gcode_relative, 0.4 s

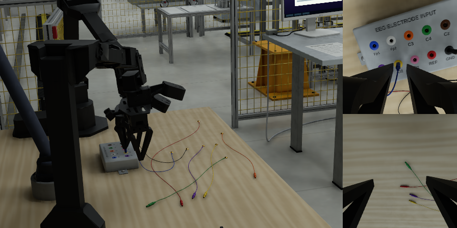R 205 -150 946, 6 -4 -100, -4 100 -5, 66. L 197 130 857, -8 1 -100, 28 96 -1, 17. Camera 100 -1306 1407, 14 94 -31, 99 -17 -4

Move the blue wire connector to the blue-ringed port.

T2 G91 G1 X0.7 Y-1.7 Z-6.1 A0.7 B0.3 C-0.1 S16.6
